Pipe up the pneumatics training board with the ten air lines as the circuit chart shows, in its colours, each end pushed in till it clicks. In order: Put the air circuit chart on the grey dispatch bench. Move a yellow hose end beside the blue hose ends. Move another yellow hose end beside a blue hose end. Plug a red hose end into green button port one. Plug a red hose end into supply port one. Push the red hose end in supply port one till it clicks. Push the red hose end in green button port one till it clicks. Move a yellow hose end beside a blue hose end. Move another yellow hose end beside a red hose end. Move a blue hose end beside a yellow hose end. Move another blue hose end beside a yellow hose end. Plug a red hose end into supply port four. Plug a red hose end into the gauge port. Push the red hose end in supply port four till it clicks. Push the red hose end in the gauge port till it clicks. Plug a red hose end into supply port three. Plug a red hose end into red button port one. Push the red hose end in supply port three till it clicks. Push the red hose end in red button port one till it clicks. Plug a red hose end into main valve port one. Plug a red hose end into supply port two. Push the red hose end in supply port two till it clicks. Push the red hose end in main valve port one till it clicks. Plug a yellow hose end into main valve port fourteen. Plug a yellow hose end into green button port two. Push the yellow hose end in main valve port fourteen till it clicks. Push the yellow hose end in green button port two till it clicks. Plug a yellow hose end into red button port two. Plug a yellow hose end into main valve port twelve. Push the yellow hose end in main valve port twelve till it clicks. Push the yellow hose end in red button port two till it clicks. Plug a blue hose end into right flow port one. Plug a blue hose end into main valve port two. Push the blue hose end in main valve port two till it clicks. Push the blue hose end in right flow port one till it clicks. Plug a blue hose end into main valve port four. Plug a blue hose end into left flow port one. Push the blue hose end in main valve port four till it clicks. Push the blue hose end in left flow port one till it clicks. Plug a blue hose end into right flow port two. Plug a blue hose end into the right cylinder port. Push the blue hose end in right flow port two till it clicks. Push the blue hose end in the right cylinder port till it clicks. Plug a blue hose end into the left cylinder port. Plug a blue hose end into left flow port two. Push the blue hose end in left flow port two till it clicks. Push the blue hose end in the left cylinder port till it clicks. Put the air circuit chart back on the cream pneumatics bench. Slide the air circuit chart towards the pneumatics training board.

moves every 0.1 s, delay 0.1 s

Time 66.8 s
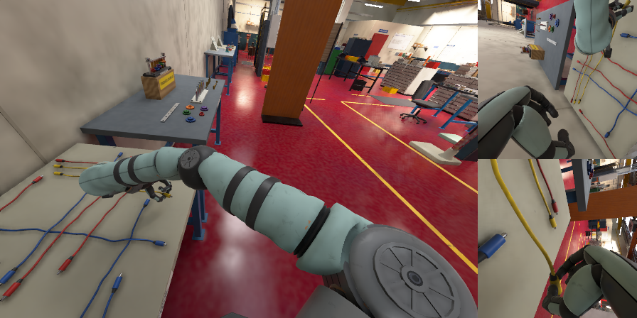C539 R450617339555582484528499596003t515527590i515548592m506536556e489552310 L393556289443582498503500400013t514478591i514443592m505464563e381545209 E462531

R497474497
R499482498
R501491498
R502496499
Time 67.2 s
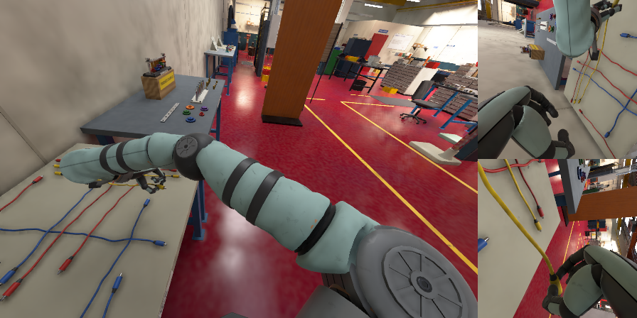C539 R448608338555582484528500596003t515527590i515548592m506537555e488548309 L393556289443582498503500400013t514478591i514443592m505464563e381546209 E462531

hold
hold
hold
Le501512507
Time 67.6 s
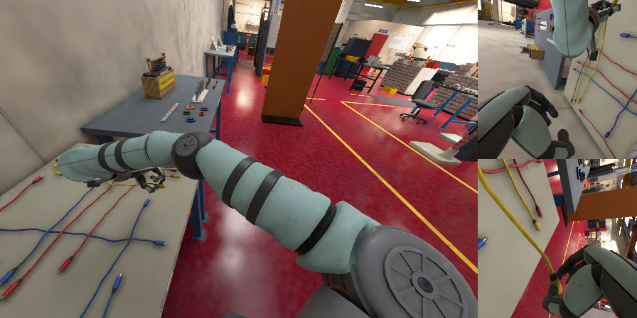C539 R448608338555582484529500596003t515527590i515548592m506537555e488548309 L393556289443582498503500400013t514478591i514443592m505464563e381545209 E462531

Le503529516
L502499500e507540523
Le511543527
Le516542528
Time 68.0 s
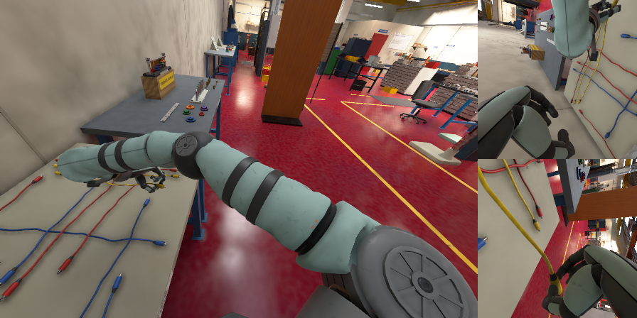C539 R448608338555582484529500596003t515527590i515548592m506537555e488548309 L393556289443582499503500400013t514478591i514443592m505464563e384560217 E462531

Le520540529
Le522535529
R502499499 Le521528525
hold
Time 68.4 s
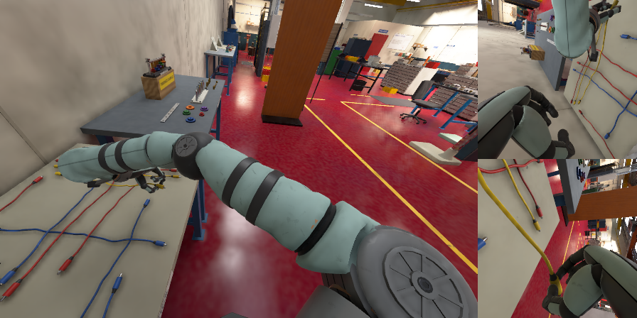C539 R448608338555582484529500596003t515527590i515548592m506537555e488548309 L393556289443582499503500400013t514478591i514443592m505464563e390572226 E462531

hold
hold
hold
hold
